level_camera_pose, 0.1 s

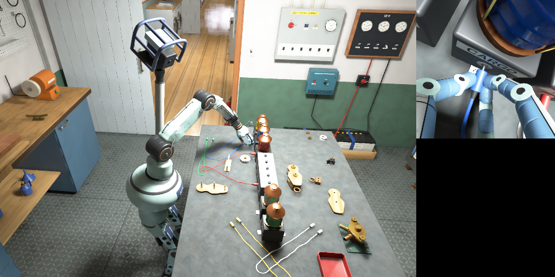R 314 1149 1615, 59 80 -12, -13 -5 -99, 6, tips 0 -22 145, 6 1 147, -3 3 146. Base. Camera 1196, 1 57 82, 100 -1 0
R578787654559580488487495401006t500500500i500500500m500500500 B500500500

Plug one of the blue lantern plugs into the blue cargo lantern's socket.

R580787654559580488486495401019t500519491i472486477m525485479
